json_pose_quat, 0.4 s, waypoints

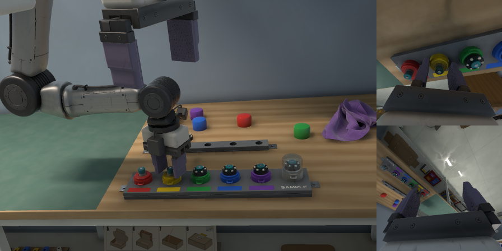R 446 49 383, 0 0 -100, 0 -100 0, 94. L 215 294 49, 0 -1 -100, 100 6 0, 42. Base. Camera 752 -289 500, -57 71 -41, 80 58 -11
{"right": {"position": [0.446, 0.049, 0.383], "rotation": [0.000, 1.000, 0.000, 0.000], "gripper": 0.094}, "left": {"position": [0.215, 0.294, 0.049], "rotation": [0.003, 0.684, 0.729, -0.002], "gripper": 0.042}, "base": [0.000, 0.000, 0.000]}

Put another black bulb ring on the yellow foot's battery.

{"right": {"position": [0.447, 0.050, 0.382]}, "left": {"position": [0.145, 0.427, 0.054]}}
